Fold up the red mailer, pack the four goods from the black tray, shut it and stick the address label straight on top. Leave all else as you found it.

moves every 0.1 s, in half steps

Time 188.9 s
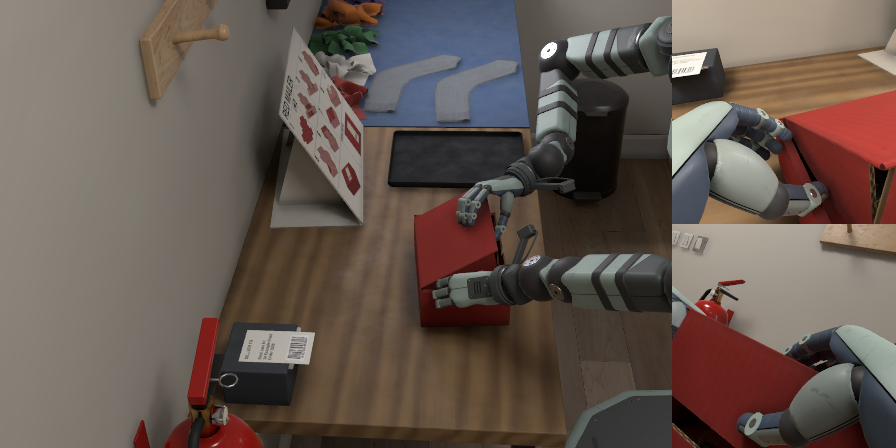C534 R554743598460562433426435484049t517509605i518570605m504570605r490571602e606713699 L542753567494572570600501507046t518486604i519426606m503428605r489424602e607688484

R504516505498502507500t496506499i500496500m499498500r500499500 Lt495505500i499502500m500498500
R504512505501502492500t498507500m500498500 Lt495506500i498501500
R505508504503502485500t500502500i500499500m500499500r500499500 Lt495507500i499500500
R505506504504502482500t501500500i500501500r500499500 Lt495507500m500498500
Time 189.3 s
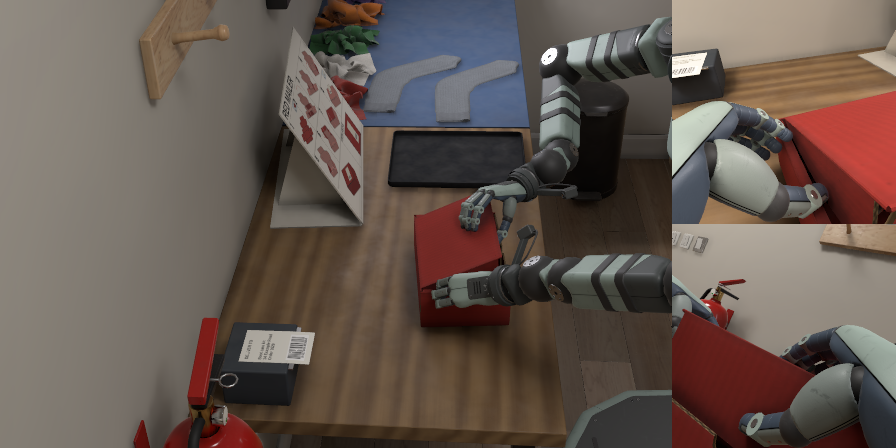C534 R556746598461563433425436484048t516509605i518568605m504571605r490572602e607714699 L541753567494572570600501507048t518488604i519427605m503427605r489424602e607688484

R504504502504502479500r500499500 Lt495507500i499499500
R504502502506502478500t500501500i500502500m501500500r500499500e496478508
R504502502506500478500t499502500i500502500m500501500r500499500 Lt495506500
R506504501504500476500t499500500i500502500m500502500r499500500
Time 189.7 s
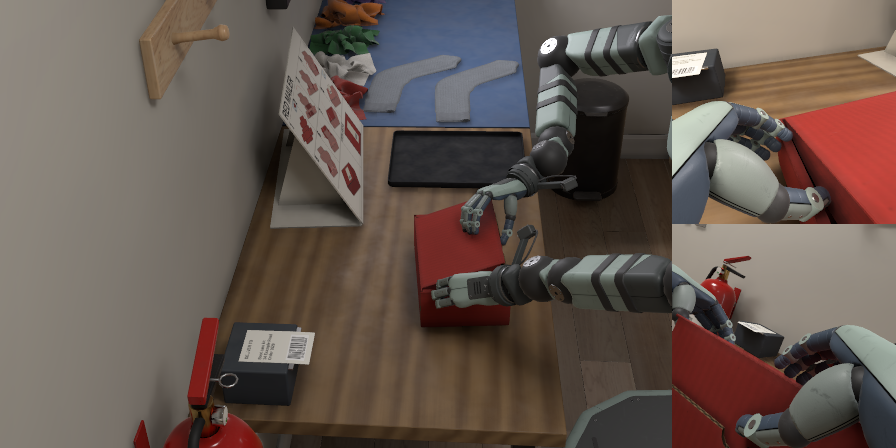C534 R557746598471571436416449482050t517508605i518570605m504571605r490573602e606709701 L542753567494571570600501507052t518490604i519426605m503425605r489424602e607688484

R504504499503500478500 Li499499500
R504502499503500478500t500499500i500502500r499500500 Lt495505500
R504502499504500476500t500497500i500503500m500502500r499502500
R504502499506500478500
